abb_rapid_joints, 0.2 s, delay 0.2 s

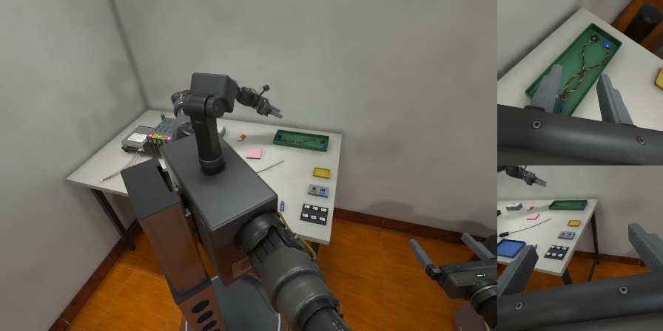R joints 35 113 -54 116 17 50 -92, 409 -429 354, 48 86 -19, 88 -47 6, 110. L joints 63 76 -59 99 -41 -1 -95, 621 477 196, 75 -32 -58, -39 -92 0, 43. Torso joints 670. Base. Camera -118 -501 910, 36 66 -66, 85 -52 -6
T_ROB_R: MoveAbsJ [35.0,112.6,-53.8,115.9,16.6,49.8,-92.3], vmax, fine, tool0;
T_ROB_R: g_MoveTo 110.0;
T_ROB_L: MoveAbsJ [63.2,76.4,-58.5,98.8,-41.5,-1.4,-95.4], vmax, fine, tool0;
T_ROB_L: g_MoveTo 43.0;
Set_torso [670.4];
Set_base [0.0,0.0,0.0];

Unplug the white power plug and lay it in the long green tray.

T_ROB_R: MoveAbsJ [34.9,112.5,-53.5,116.1,16.3,49.6,-92.4], vmax, fine, tool0;
T_ROB_L: MoveAbsJ [63.1,76.6,-58.5,98.6,-41.3,-1.0,-95.6], vmax, fine, tool0;
Set_base [0.0,0.0,7.5];
